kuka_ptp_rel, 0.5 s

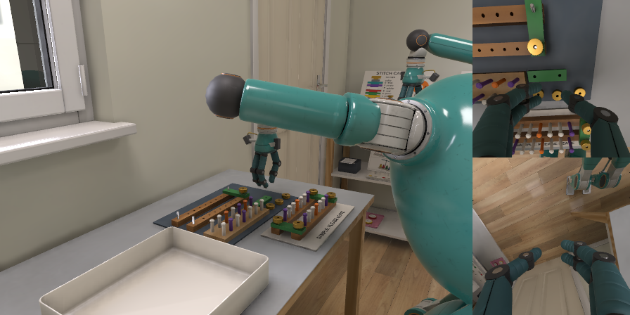R joints 131 113 -73 127 120 -104 -43, 347 -348 246, 0 0 -100, 0 100 0, 30, tips 0 -24 145, 12 23 147, -12 23 147. L joints 117 80 -85 118 -82 80 -14, 461 224 82, 0 1 -100, 22 -97 -1, 29, tips 0 24 145, 12 -22 146, -12 -22 146. Torso joints 358. Base. Camera -333 922 445, 78 -57 -27, -60 -80 -2

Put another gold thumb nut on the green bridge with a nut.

R: PTP_REL {A1 0.20, A2 -0.01, A3 0.20, A4 -0.12, A5 0.15, A6 -0.27, A7 0.04}
L: PTP_REL {A1 2.40, A2 -0.42, A3 -2.02, A4 4.12, A5 -0.06, A6 -1.14, A7 48.90}
L: GRIP(29.3)
SET_torso({t1 -1.4})
